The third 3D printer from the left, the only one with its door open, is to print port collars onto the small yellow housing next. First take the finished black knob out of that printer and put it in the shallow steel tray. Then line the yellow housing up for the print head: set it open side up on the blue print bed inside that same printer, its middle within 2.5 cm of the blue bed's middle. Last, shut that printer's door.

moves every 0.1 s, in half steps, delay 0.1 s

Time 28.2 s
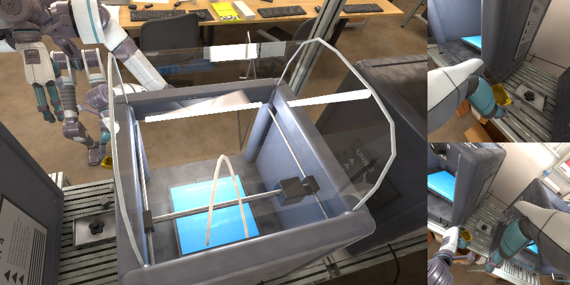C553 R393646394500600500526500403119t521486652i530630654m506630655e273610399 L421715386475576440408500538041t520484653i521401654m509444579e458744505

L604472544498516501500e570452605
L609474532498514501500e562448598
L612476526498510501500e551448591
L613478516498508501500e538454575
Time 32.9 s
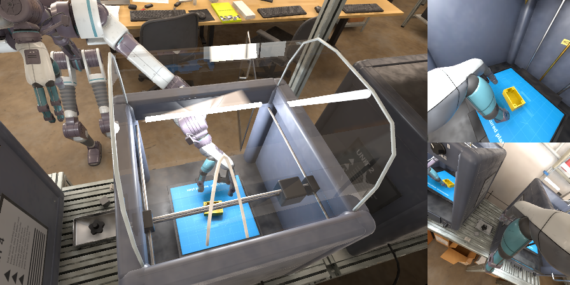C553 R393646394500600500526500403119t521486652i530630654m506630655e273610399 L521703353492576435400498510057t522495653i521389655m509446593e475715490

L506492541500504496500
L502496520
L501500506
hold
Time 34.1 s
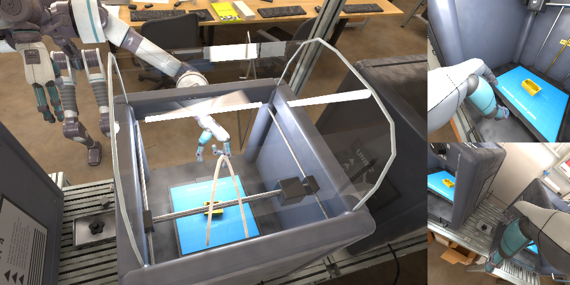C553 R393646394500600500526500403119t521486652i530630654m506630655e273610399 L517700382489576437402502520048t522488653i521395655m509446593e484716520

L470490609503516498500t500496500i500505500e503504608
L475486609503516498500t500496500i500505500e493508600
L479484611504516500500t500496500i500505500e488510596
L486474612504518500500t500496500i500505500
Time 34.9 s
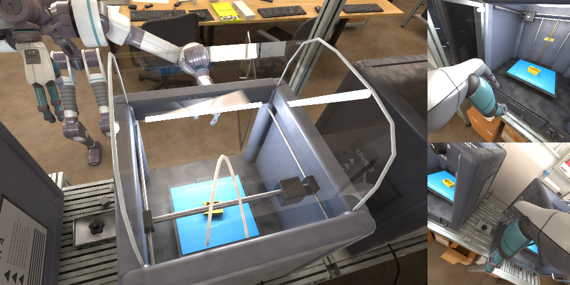C553 R393646394500600500526500403119t521486652i530630654m506630655e273610399 L509689427478579443410506543032t521479653i522407655m509446593e481719559

L531426582505526497500t500496500i500506500
L539418572504526495500t500496500i500505500
L545416566504528495500t500496500i501506500
L547414563505528497500t500496500i501506500
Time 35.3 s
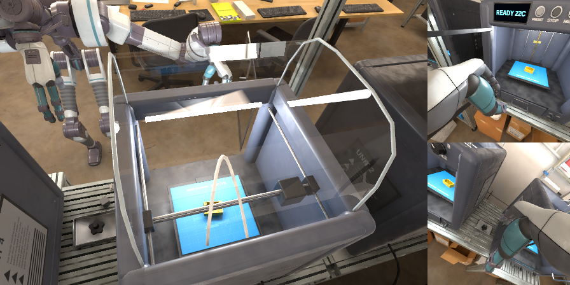C553 R393646394500600500526500403119t521486652i530630654m506630655e273610399 L515674444471581450420508559024t521474653i522413655m509446593e482716564

L548412560505526497500t500496500i501506500
L548412560504526495500t500495500i500505500
L548414560504526495500t500495500i500505500
L548414560502526496500t500495500i501505500
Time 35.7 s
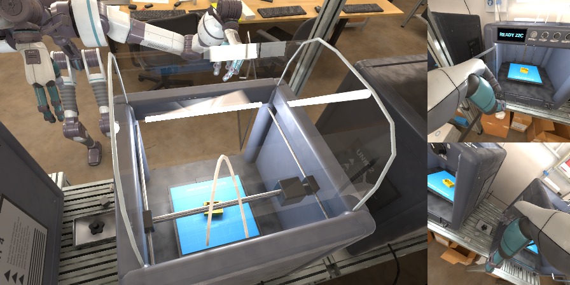C553 R393646394500600500526500403119t521486652i530630654m506630655e273610399 L524656457464584458433508574016t521469653i523421655m509446593e489703563

L547414558502524496500t500495500i501506500
L550416556503524493500t500495500i501505500
L558420554503526493500t500495500i500505500
L574432541504526495500t500495500i500505500
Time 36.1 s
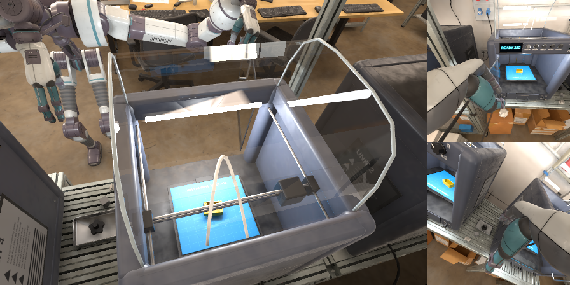C553 R393646394500600500526500403119t521486652i530630654m506630655e273610399 L535638470461586466448509585006t522463653i524427655m509446593e495686562

L590448529504524495500t500495500i501505500
L603468512504520495500t500495500i501506500
L608490500502518496500t500495500
L604516493502514496500t500495500
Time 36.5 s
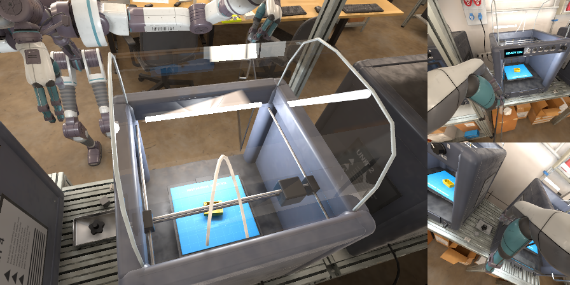C553 R393646394500600500526500403119t521486652i530630654m506630655e273610399 L554628476458587476464508593000t522457653i525433656m509446593e498660561

L591540492501510495500t500495500
L556570492t500495500
L519590496501502497500
L490588499t500496498i501505498m500500499
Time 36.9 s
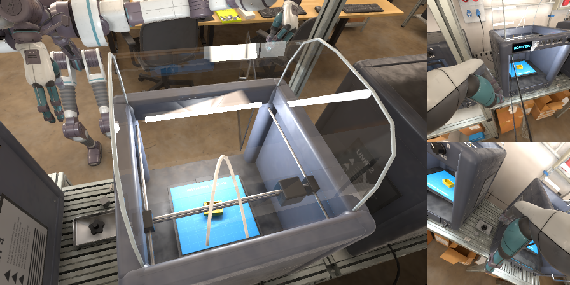C553 R393646394500600500526500403119t521486652i530630654m506630655e273610399 L568638475458588479471508595000t522452654i525435655m509446593e498640557

L472566500t500497499i500504499m500500497
L458534500500498500500t500496499i500504499m500500496
L449510501500496500500t500496499m500500496
L447498502501494502500m500500497
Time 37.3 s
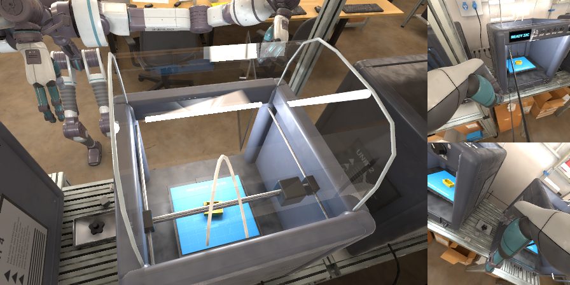C553 R393646394500600500526500403119t521486652i530630654m506630655e273610399 L562649475458588479470508595000t521452653i525435655m509446589e498660561

L451500504501494502500t500497499i500503499e493554511
L453500503502494503500
L449502501500492504500t500497499m500500501
L436502494500488507500t500498499i501500500
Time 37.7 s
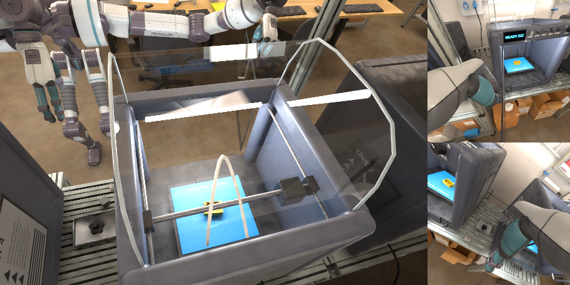C553 R393646394500600500526500403119t521486652i530630654m506630655e273610399 L552649475458588478465507594000t521452654i525436655m509446587e497673563

L424500490500484507500m500500502
L416500485500480507500m500500502
L414500482500478507500m500500502
L409500473498478508500t501494498i500503499
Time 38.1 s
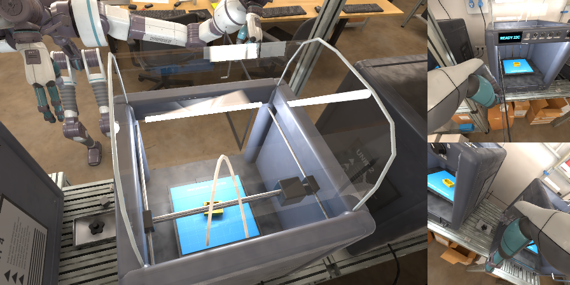C553 R393646394500600500526500403119t521486652i530630654m506630655e273610399 L536649473458586472453506588000t521453653i526437655m509446589e494687564

L407500465498478508500t501491497i500506497m500500498
L409500457497476507500t501489497i500508497m500500496
L412500451494476506500t501488497i501508497
L416500443492476507500t501488497m500500496
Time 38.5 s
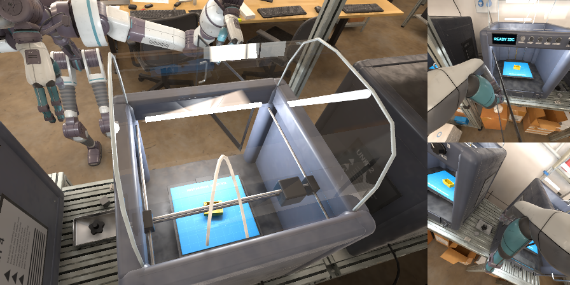C553 R393646394500600500526500403119t521486652i530630654m506630655e273610399 L517649464461584463438506578000t521453653i526439654m509445587e491697565

L421502436492476507500t501491498i500504499m500500497
L429502429491474505500t501493498i500501499m500500499
L433502424490474503500t501497499i500498501m500500501
L440500420489474502500t501498499i500498500m500500504e511480487
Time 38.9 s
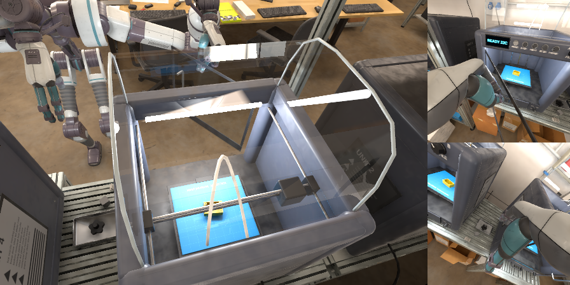C553 R393646394500600500526500403119t521486652i530630654m506630655e273610399 L501649450465580451424507565000t521453654i525437654m509446584e490699564

L446500416489476502500m500500505e516464488
L455500410488474500500m500500505
L461502409489474497500i500499500
L468500409489476497500m500500501
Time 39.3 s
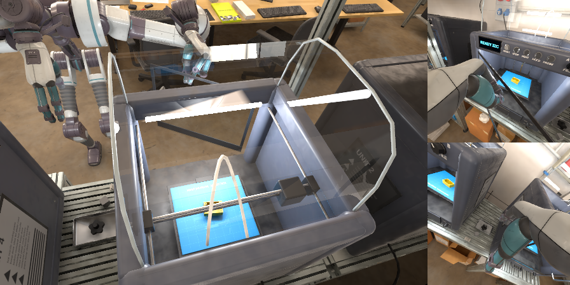C553 R393646394500600500526500403119t521486652i530630654m506630655e273610399 L491649431475576441414510549000t521454654i526438654m509446590e493690562

L478500413489476497500
L488500426489480497500t500496499m500500499
L493500439491484496500
L497500445492486495500i500498501
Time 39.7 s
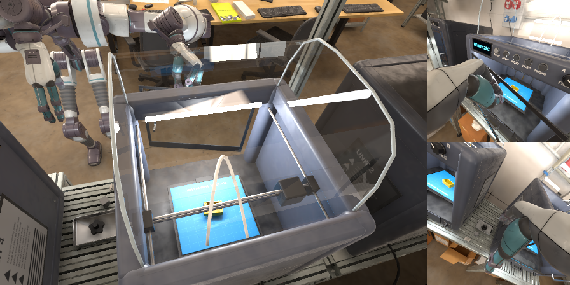C553 R393646394500600500526500403119t521486652i530630654m506630655e273610399 L487649413486573433408515535000t521454654i526438654m509446590e498668560

L499500449492486495500
L504500456493488497500t500497499
L506498464496490498500t500497499
L505500469496492498500t500497499i500501500m500500499
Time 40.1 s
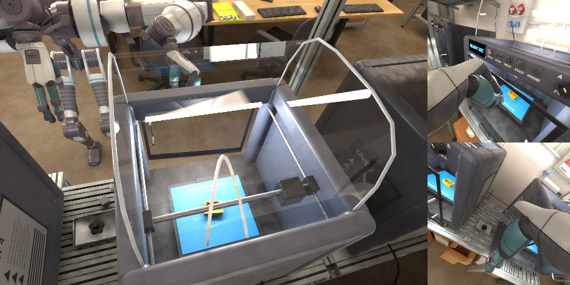C553 R393646394500600500526500403119t521486652i530630654m506630655e273610399 L487649403494570429405518526000t521453653i526436655m509446590e499646557

L504500472496492498500t501496499m500500497
L504500484
L501498495m500500498
Lm500500498
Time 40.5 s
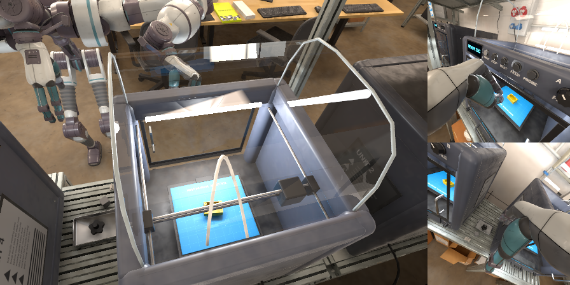C553 R393646394500600500526500403119t521486652i530630654m506630655e273610399 L488649398498569428404520522000t521452653i526435655m509446587e497634553

hold
hold
hold
L499500517499500498500
L501500539t500498499
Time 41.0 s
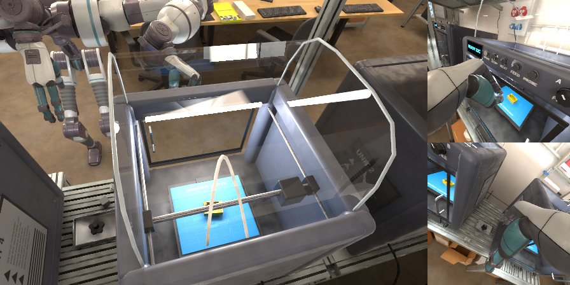C553 R393646394500600500526500403119t521486652i530630654m506630655e273610399 L488649398498569428404520522000t521452653i526435655m509446585e497634553

L508500563t500507500i499492501m500500502
L512502574t500525501i497478502m500500505
L517504578t501533501i497466501m500500507e494660525
L520504575t500529500i497468499e484642517
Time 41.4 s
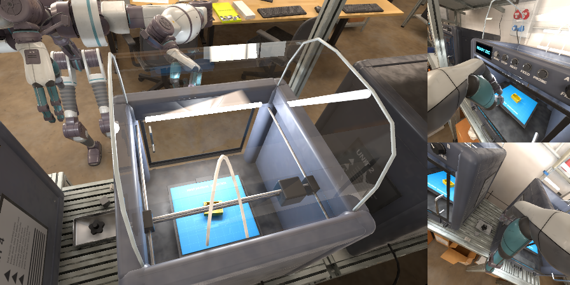C553 R393646394500600500526500403119t521486652i530630654m506630655e273610399 L489649410498568427405521521003t521460653i525427656m509446588e499657559

L518502561t500515499i498481498
L513500544i499493498
L507500524
L502500508t501500500
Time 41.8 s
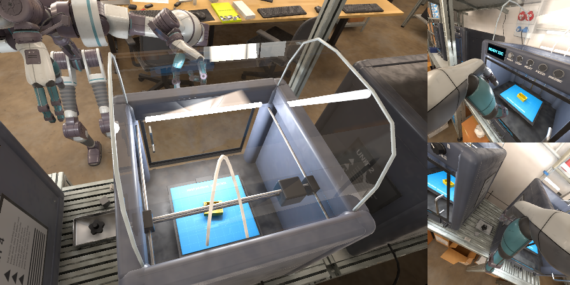C553 R393646394500600500526500403119t521486652i530630654m506630655e273610399 L492649423498568427405521522046t521487653i521396655m509446593e496682562

R499500498
hold
L500500500i500501500
hold
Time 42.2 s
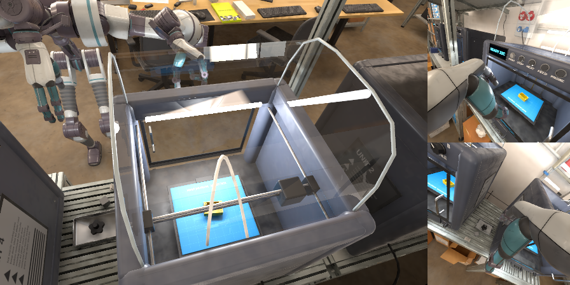C553 R393646394500600500526500403119t521486652i530630654m506630655e273610399 L492649424498568427405521521046t522488653i521396655m509446593e495683562

hold
hold
hold
hold
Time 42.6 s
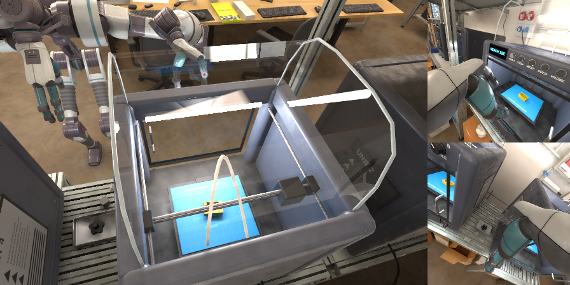C553 R393646394500600500526500403119t521486652i530630654m506630655e273610399 L492649424498568427405521521046t522488653i521397655m509446593e495683562

hold
hold
hold
hold
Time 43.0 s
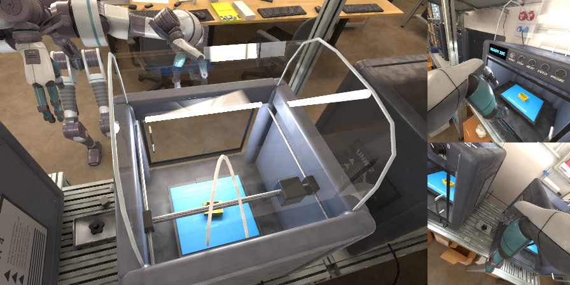C553 R393646394500600500526500403119t521486652i530630654m506630655e273610399 L492649424498568427405521521046t522488653i521397655m509446593e495683562

done
